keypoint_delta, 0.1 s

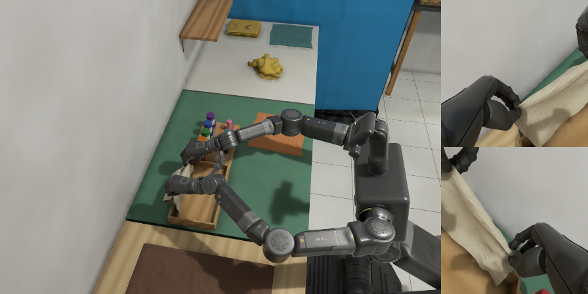R -154 1250 1147, -41 91 8, -91 -41 -2, 0, tips 15 44 122, 25 53 124, 1 53 125, -11 43 56, -22 41 51. L -195 1208 951, -41 91 9, 84 41 -36, 0, tips 17 -43 122, 23 -55 125, 6 -53 124, -10 -43 56, -22 -42 51. Base. Camera 1327, -1 71 71, 100 1 0

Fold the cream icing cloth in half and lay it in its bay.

R504500499t504524487i495487494m504486492r500500500l500500500 L508500498t502475487i497514494m499511494r500500500l500500500 B500500500
